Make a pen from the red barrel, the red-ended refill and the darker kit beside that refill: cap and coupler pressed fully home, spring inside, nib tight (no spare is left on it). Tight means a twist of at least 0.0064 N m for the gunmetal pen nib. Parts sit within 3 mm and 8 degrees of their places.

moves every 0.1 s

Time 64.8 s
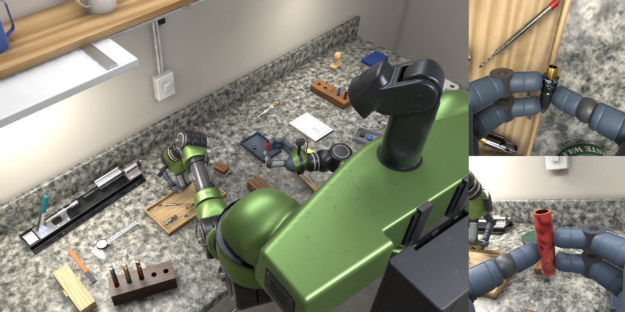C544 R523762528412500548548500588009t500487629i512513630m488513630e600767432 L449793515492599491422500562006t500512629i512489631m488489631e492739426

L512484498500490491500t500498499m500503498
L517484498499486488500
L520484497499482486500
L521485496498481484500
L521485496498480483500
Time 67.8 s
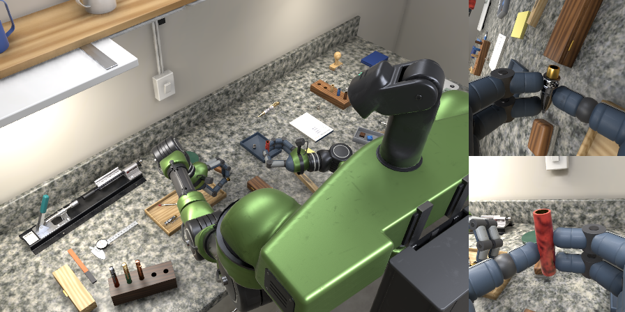C544 R523762528412500548548500588009t500487629i512513630m488513630e600767432 L493781515582543537481582445006t500512629i512489630m488490630e484737424

hold
hold
L505498500498495495500
L510497501495490490500i500503499
L513496502492486485500
L512495502491484483500
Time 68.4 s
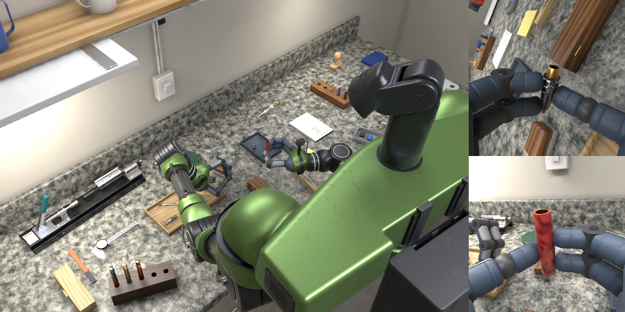C544 R523762528412500548548500588009t500487629i512513630m488513630e600767432 L496781516582538542493580441006t500512629i512489630m488490630e484738423

L511494503491484482500
L509495503490484482500
L508495503490484482500
L507495503489484482500
L507495503489485481500
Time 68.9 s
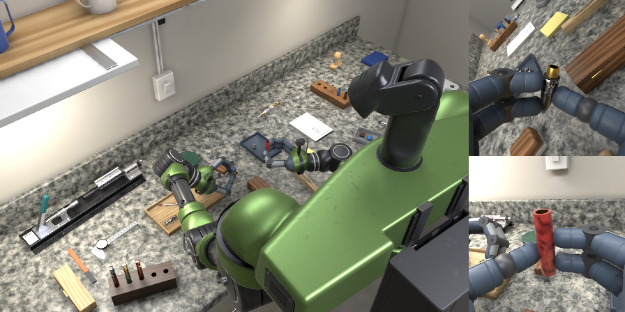C544 R523762528412500548548500588009t500487629i512513630m488513630e600767432 L499778518579526555524569432006t500512629i512489630m488490630e485742420

L507495503490485481500
L508495503490486481500
L509495504490486480500
L512497504490487480500
L514497505490487479500
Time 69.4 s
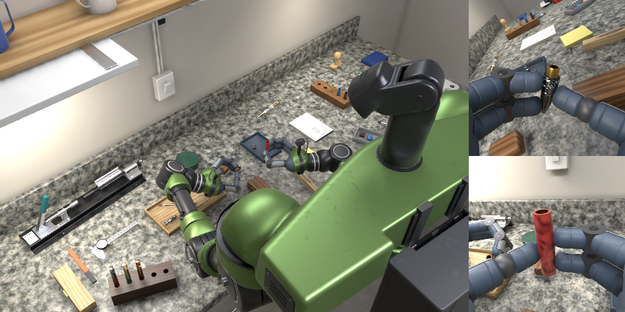C544 R523762528412500548548500588009t500487629i512513630m488513630e600767432 L502777520573515567553549431006t500512629i512489630m488490630e486745417

L518498505491488479500
L521499504491488478500
L524499504491489478500
L527500503491489478500
L530501503491490478500
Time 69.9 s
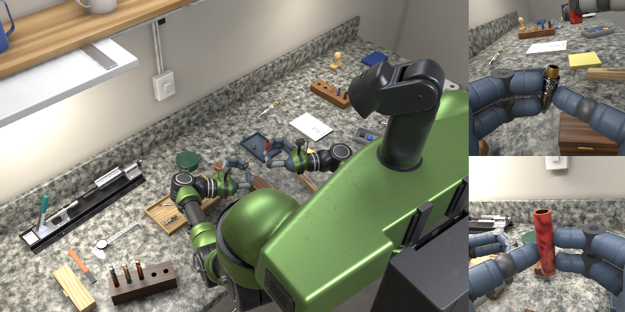C544 R523762528412500548548500588009t500487629i512513630m488513630e600767432 L510776523564505576574522436006t500512629i512489630m488490630e491750412

L532502502491490478500
L532502502491491479500
L531502503491492482500
L527500507494494486500
L523497511496496491500
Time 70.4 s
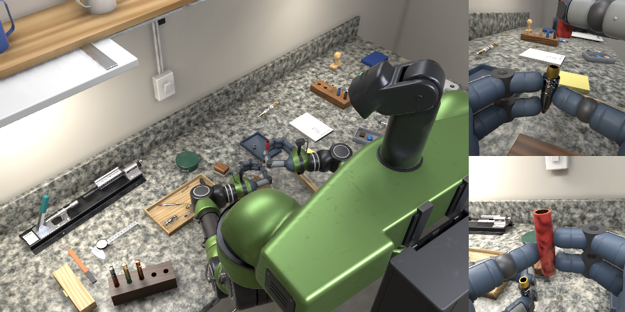C544 R523762528412500548548500588009t500487629i512513630m488513630e600767432 L522777524556500583583494445006t500512629i512489630m488490630e498754408

L516496512498498495500
L511496511
hold
hold
hold
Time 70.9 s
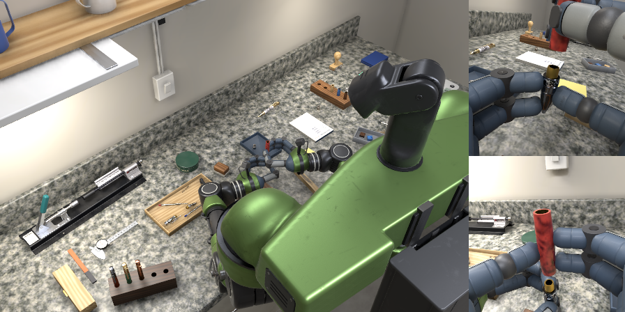C544 R523762528412500548548500588009t500487629i512513630m488513630e600767432 L526776528554499584584489446006t500512629i512489630m488490630e499753410

hold
L500497499
L500495499
L500493499
L500493499
L500493499
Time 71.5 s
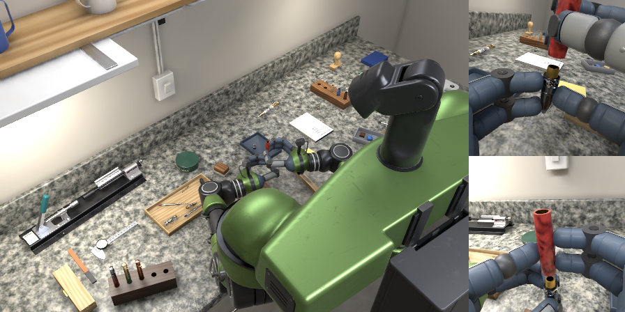C544 R523762528412500548548500588009t500487629i512513630m488513630e600767432 L526775529554499584584489446006t500512629i512489630m488490630e500753410

L500493499
hold
hold
hold
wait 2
L500497498
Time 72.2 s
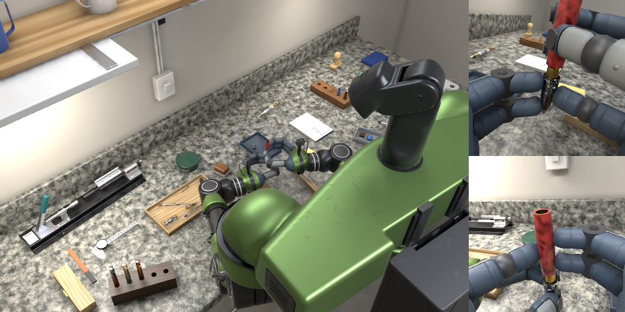C544 R523762528412500548548500588009t500487629i512513630m488513630e600767432 L526773529554499584584489446006t500512629i512489630m488490630e500753410

L500496498
hold
hold
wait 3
L500498499
Lt500496498i500502499m500501500
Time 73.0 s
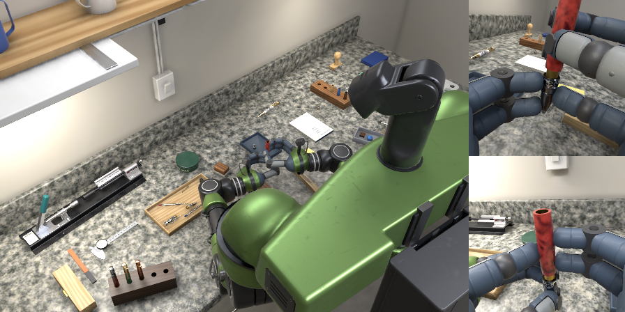C544 R523762528412500548548500588009t500487629i512513630m488513630e600767432 L526773529554499584584489446006t500512629i512489630m488490630e500753409

L500497499
hold
L500496498
hold
hold
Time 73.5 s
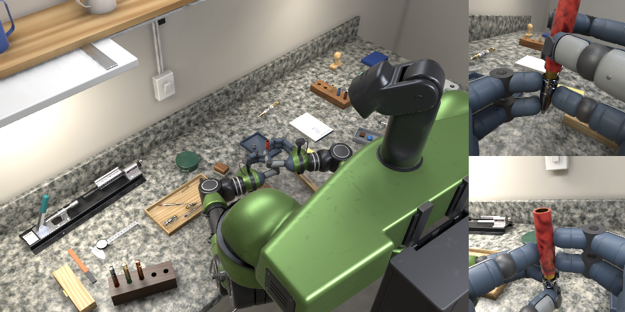C544 R523762528412500548548500588009t500487629i512513630m488512630e600767432 L527772529554499584584489446006t500512629i512489631m488489631e500753409

L500497499
hold
hold
L500499499
Li500503499m500503499
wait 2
Lt500499499i500502499m500501499
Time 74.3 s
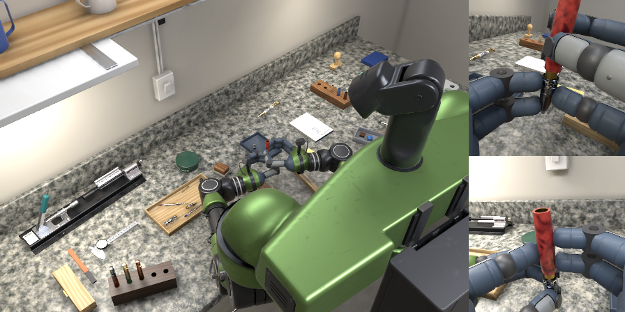C544 R523762528412500548548500588009t500487629i512513630m488513630e600767432 L527772529554499584584489446006t500512629i512489631m488489631e500753409

Lt500499500i500500499m500499500
Lt500502500i500498500m500498500
Lt500503500i500497500m500497500
Lt500504500i500496500m500496500
Lt500503500
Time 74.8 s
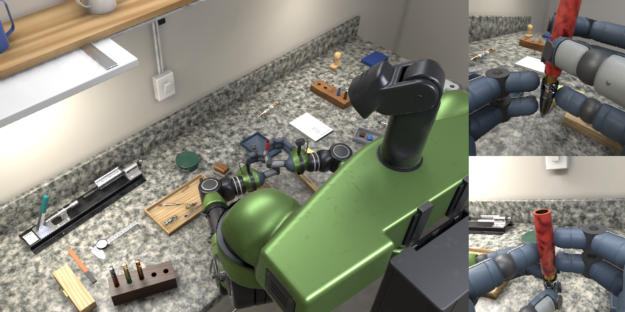C544 R523762528412500548548500588009t500487629i512513630m488513630e600767432 L527772529554499584584489446013t500516629i512485631m488486631e500753409

Lm500497500
Lt500501500
Lt500501500
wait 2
L498499495t500504500i500496500m500496500
L495499491
L491500484
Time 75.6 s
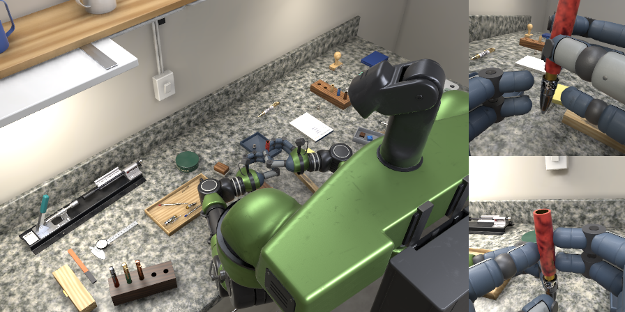C544 R523762528412500548548500588009t500487629i512513630m488513630e600767432 L526772528554499584584489446023t500520629i512481631m488480631e500754408

L487500479500501501500i500498500
L484503478501502504500t500501500
L482504481503504507500
L482508488504507512500
L481510494505510517500
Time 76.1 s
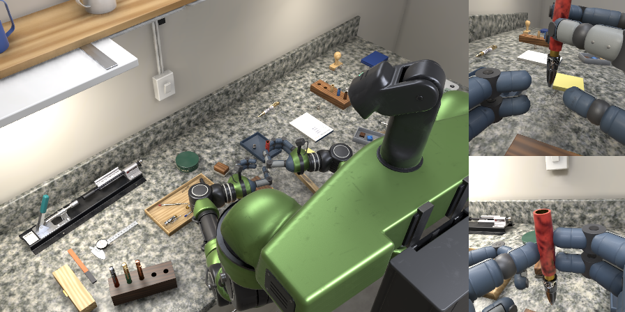C544 R523762528412500548548500588009t500487629i512513630m488513630e600767432 L520774521558501582582498442025t500522629i512480631m488480631e498756404

L481511499506512520500
L481511500505513521500
R501503499 L481510500505514521500
R502507500 L481508500505514521500
R503516501499500499500 L480507501505514522500
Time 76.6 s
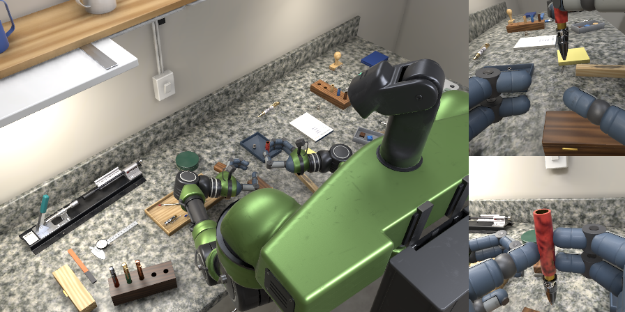C544 R523763528412500548548500588009t500487629i512513630m488513630e600767432 L512778521569513571567524430025t500522629i512480631m488480631e491749414

R504524503499500498500 L481505501505514522500
R504531504 L481504502505514522500
R505534505499500497500 L482504502505514521500
R505536505 L482503501505515521500
R505536505498500497500 L482503501505515521500
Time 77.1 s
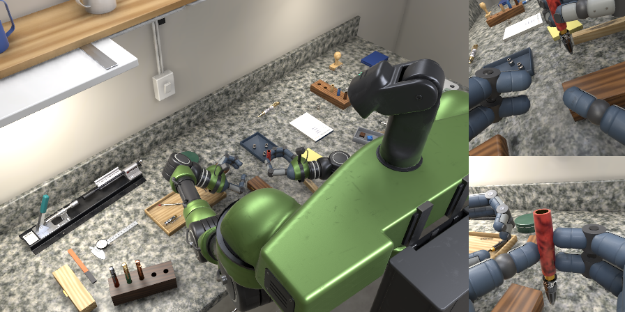C544 R525775530412503548548500588009t500487629i512513630m488513630e600767434 L505781522576528558543545422025t500522629i512480631m488480631e486739424

R505533504 L481502500505515521500
R504527503499500498500 L481502499505515521500
R503520502 L481502498505515521500
R502514500 L481502497504515521500
R501510499 L480502496503515521500
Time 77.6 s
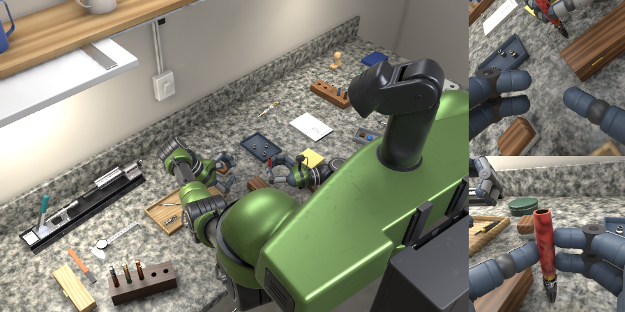C544 R526785532412505548548500588009t500487629i512513630m488513630e600766436 L498783522576546545512559420025t500522629i512480631m488480631e484729431

R500507499 L480502495503516521500
R500505499 L479501494503516521500
L479501493502517521500
L479500493502517521500
L479498493501517520500
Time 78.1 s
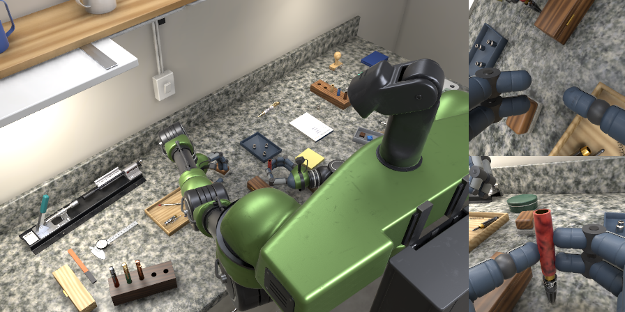C544 R526787532413505548548500588009t500487629i512513630m488513630e599766437 L489784520569565531478560423025t500522629i512480631m488480631e483723435

L479497494501517520500
L479496494501517520500
L479495495501517520500
L478494495501517520500
L479495495500517520500
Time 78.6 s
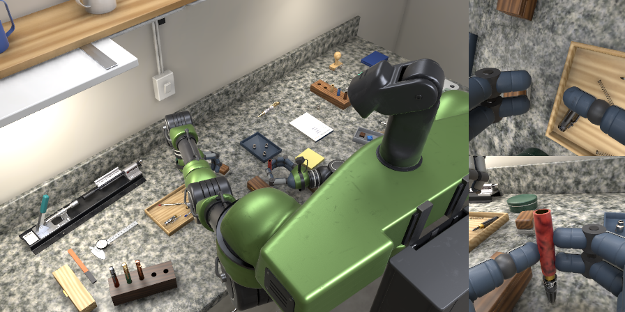C544 R527787532413505548548500588009t500487629i512513630m488513630e599766437 L481783519556581518447552433025t500522629i512480631m488480631e485720438

L479495496500517520500
L479497496500517520500
L478498497500517520500
L479501496500517520500
L478503497500517520500
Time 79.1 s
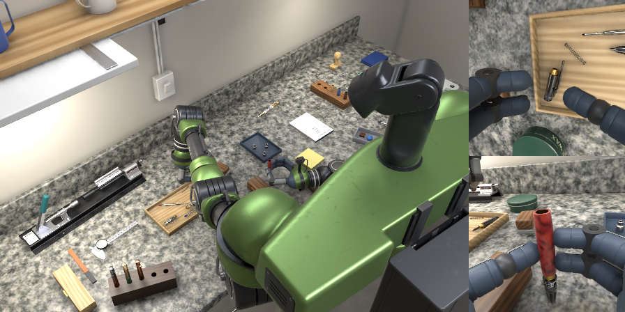C544 R527787532413505548548500588009t500487629i512513630m488513630e599766437 L472783518536593508421534449025t500522629i512480631m488480631e489720439

L478507496499517520500
L478509496499517519500
L478512495499518519500
L479514495499518519500
L481516494499516517500
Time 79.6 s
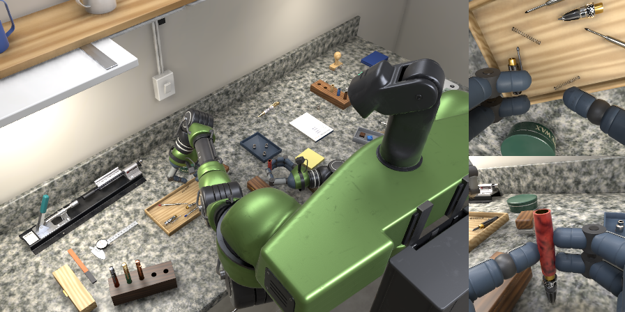C544 R527787532413505548548500588009t500487629i512513630m488512630e600766437 L463788517512599501406512469025t500522629i512480631m488480631e492724438

L484518495499514515500
L489516496500510511500
L493514497
hold
L498504498
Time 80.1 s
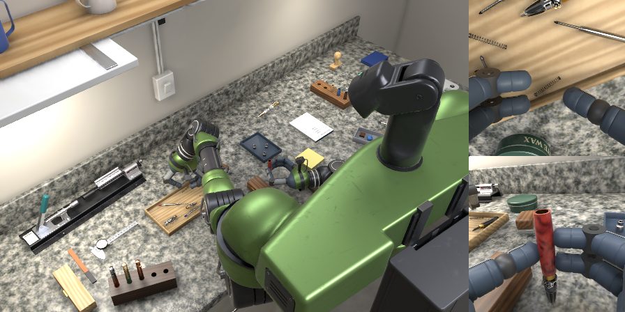C544 R527787532413505548548500588009t500487629i512513630m488512630e599766437 L459793516500600500402500480025t500522629i512480631m488480631e494728435

hold
hold
hold
L500503498500499500500t500496500i500504500m500504500
L499507498500498500500t500498499i500501499m500502499
L498510498t500496499i500503499m500503499
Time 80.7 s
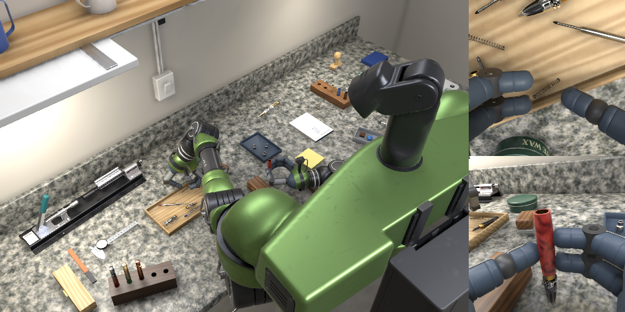C544 R527787532413505548548500588009t500487629i512513630m488512630e599766437 L459795516500600500402500479021t500519629i512481631m488482631e494727436

L497512498500497500500t500499500i500501500m500501500
L498512498t500498500i500502500m500502500
L499510498t500499501
L500509498t500499500
L500506499t500501500i500500501m500500501
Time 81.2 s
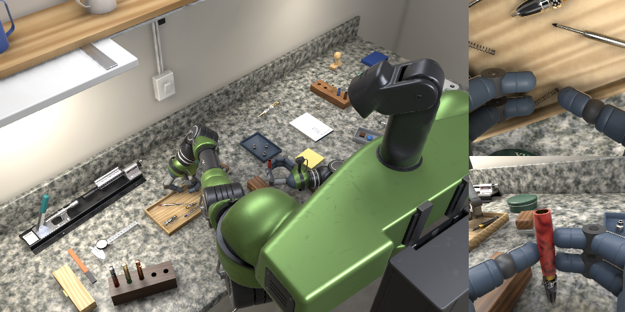C544 R527787532413505548548500588009t500487629i512513630m488512630e599766437 L458800516500600500403500476017t500517629i512483630m488484630e493724438

Lt500499500i500501500
L500501498i500501500
Li500501500m500501500
hold
Lt500501500
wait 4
Lt500500501
L500498497
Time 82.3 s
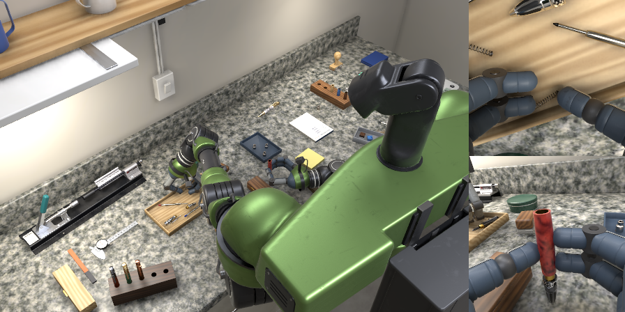C544 R527787532413505548548500588009t500487629i512513630m488513630e599766437 L458801516500600500403500476016t500517629i512484631m488484631e493723438

hold
hold
hold
hold
L502499499
L503499499
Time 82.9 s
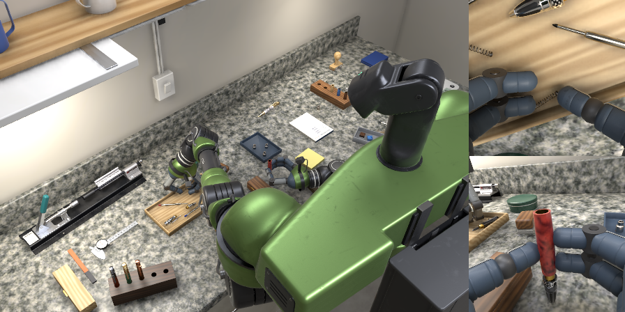C544 R527787532413505548548500588009t500487629i512513630m488513630e599766437 L458801516500600500403500476016t500517630i512484631m488484631e493724438

L505499499
L507499498
L508499497
L509499497
L509499497t500500499
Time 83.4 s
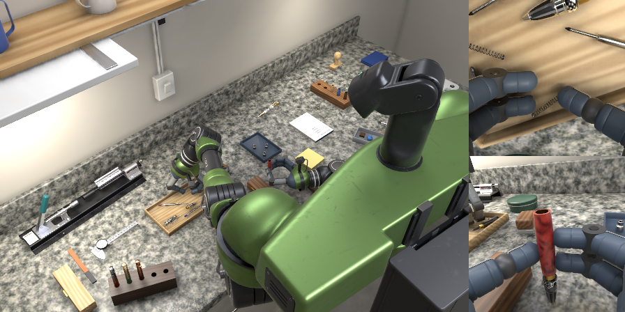C544 R527787532413505548548500588009t500487629i512513630m488513630e599766437 L460801516500600500403500476016t500517630i512484631m488484631e495725438

L509499497
L506497497
L504495498
L501492499500502500500
L499489502500503500500
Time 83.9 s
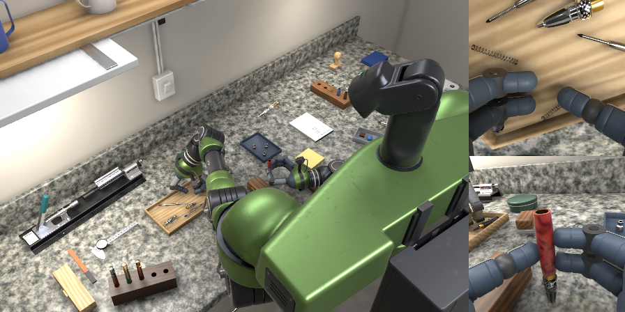C544 R527787532413505548548500588009t500487629i512513630m488512630e599766437 L463800516500600500403500477016t500517629i512484631m488484631e496727437

L499488505500506500500
L499489507500508500500
hold
L500496502
hold
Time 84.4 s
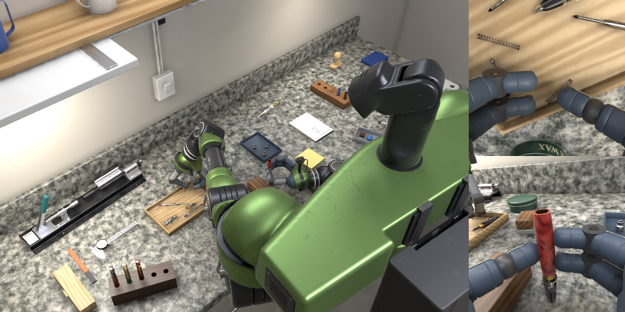C544 R527787532413505548548500588009t500487629i512513630m488513630e599766437 L462797518500600499401500484016t500517629i512484631m488484631e496725437

L500499499501501500500
L500499498
hold
hold
hold
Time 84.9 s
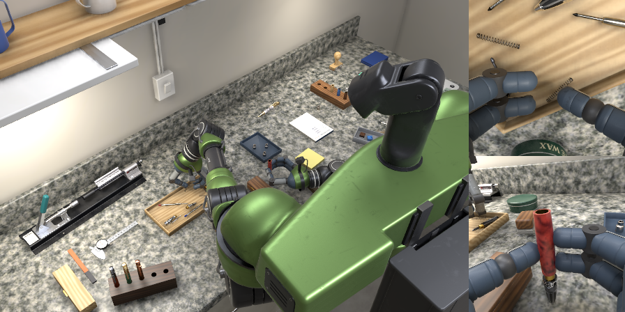C544 R527787532413505548548500588009t500487629i512513630m488513630e599766437 L462797519500600500401500485016t500517629i512484631m488484631e496726437

L499501499
L497504499
L496507500
L497508499
L498507499
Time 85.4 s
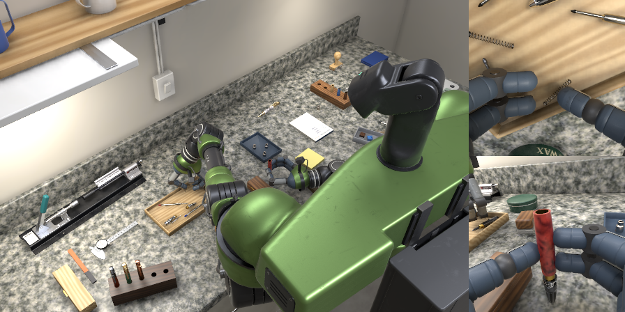C544 R527787532413505548548500588009t500487629i512513630m488513630e599766437 L462799519500600500401500485016t500517629i512484631m488484631e495724438

L499505499
hold
L500501498
Lt500500501
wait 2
Lt500501501
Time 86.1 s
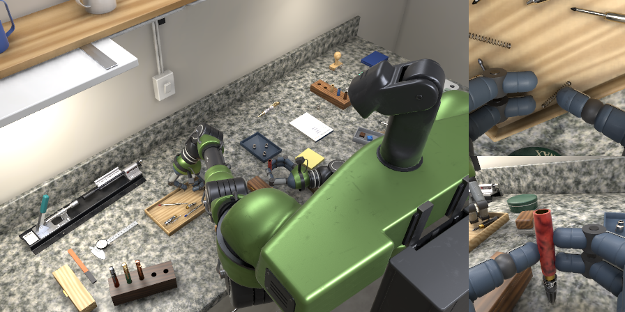C544 R527787532413505548548500588009t500487629i512513630m488513630e599766437 L461800519500600500401500485015t500516629i512484631m488484631e495722439

hold
hold
hold
hold
hold
Lt500502501
hold
hold
Lt500502502
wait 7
L501500496
L501500494
L502501492
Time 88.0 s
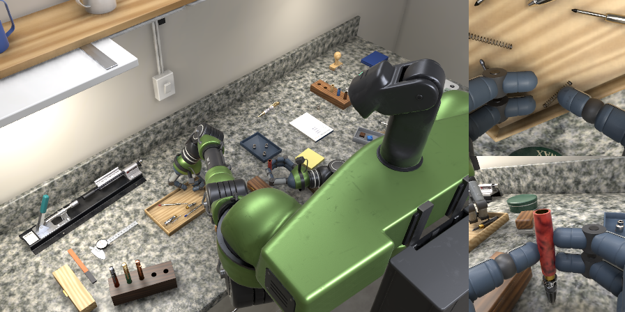C544 R527787532413505548548500588009t500487629i512513630m488513630e599766437 L461800519500600500401500485016t500517630i512484631m488484631e495723439

L502501490t500501501
L503501489
L504501488t500501500
L504500488
L503498489
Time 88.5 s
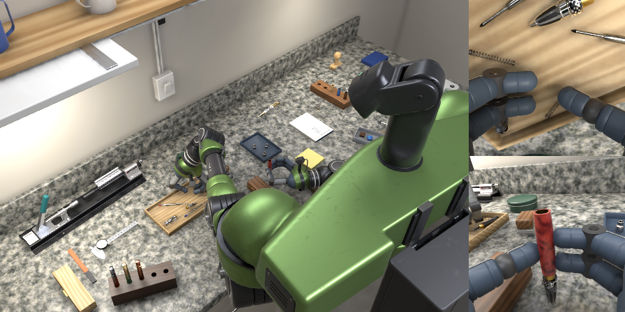C544 R527787532413505548548500588009t500487629i512513630m488512630e599766437 L463800516500600500401500485017t500518630i512484631m488484631e496730434

L501495492500503500500
L499491496500506500500t500499500
L497490500500512500500
L496490501500517500500
L496492502500519500500
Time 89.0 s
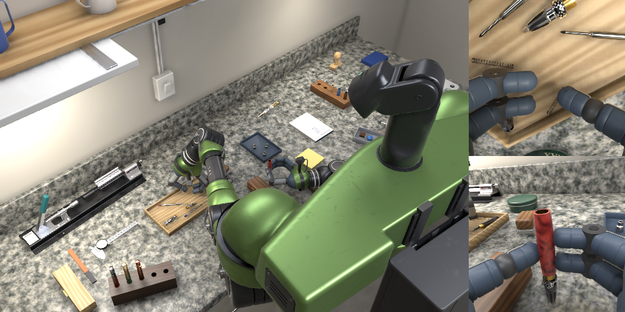C544 R527787532413505548548500588009t500487629i512513630m488513630e599766437 L462797515500600500400500495016t500517630i512484631m488484631e497734431

L496493502500517500500
L497495501500512500500
hold
L499498499
hold
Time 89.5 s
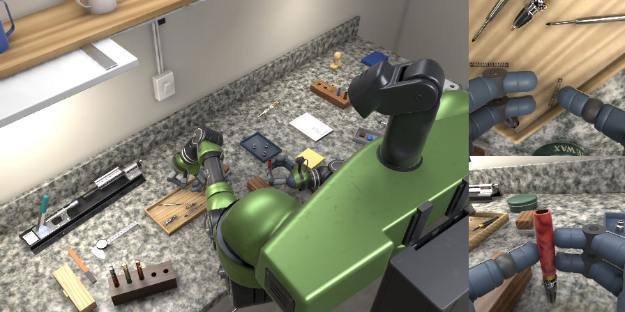C544 R527787532413505548548500588009t500487629i512513630m488512630e599766437 L461796516500600500401500511016t500517630i512484631m488484631e496736429

hold
L500501500500495500500
L499503502500490500500
L499505504500484500500
L498507504500481500500
L499508504500483500500
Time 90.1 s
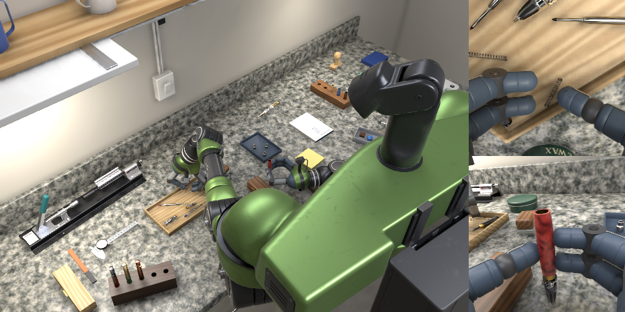C544 R527787532413505548548500588009t500487629i512513630m488512630e599766437 L461797517500600500400500497016t500517630i512484631m488484631e496731433

L499508502500488500500
L499507500
L500505499
L500503498
hold
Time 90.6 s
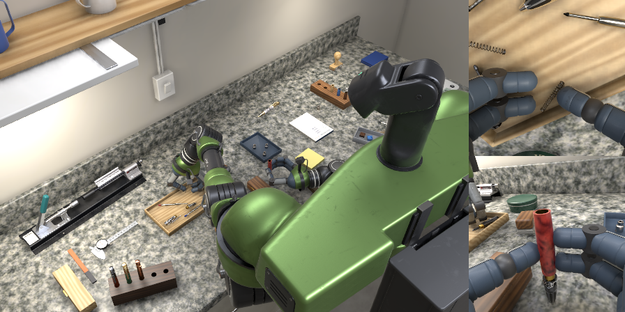C544 R527787532413505548548500588009t500487629i512513630m488513630e600766437 L461800518500600500401500487016t500517630i512484631m488484631e495724438

hold
hold
hold
L501500498t500501500
L503499497500502500500
L505499497500504500500
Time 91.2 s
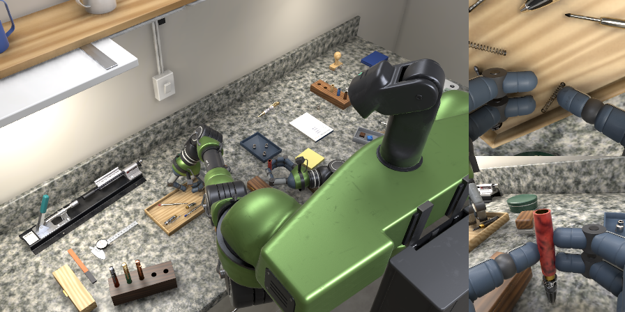C544 R527787532413505548548500588009t500487629i512513630m488513630e599766437 L461801518500600500401500487016t500517630i512484631m488484631e495724438

L506499497500505500500
L507499497501505500500
L506499497501504500500
hold
hold
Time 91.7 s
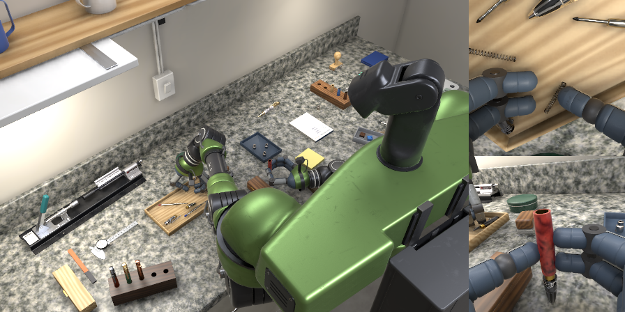C544 R527787532413505548548500588009t500487629i512513630m488513630e599766437 L463801518500600500400500493016t500518630i512484631m488484631e497729435

hold
hold
L500499498
hold
L500499498500501500500
